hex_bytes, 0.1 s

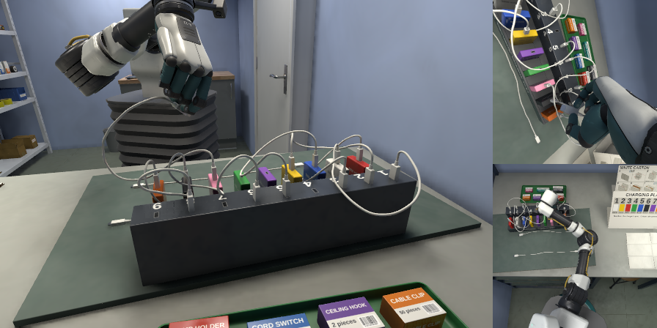R -116 100 476, -40 92 4, 63 31 -71, 4, tips 18 33 107, 18 59 109, 6 45 63, -11 43 56, -22 42 51. Base. Camera 347, -1 39 92, 100 2 0

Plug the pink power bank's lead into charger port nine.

72B8417C57A77B8911FFF800800800800800800800800800800800800800800800800800800
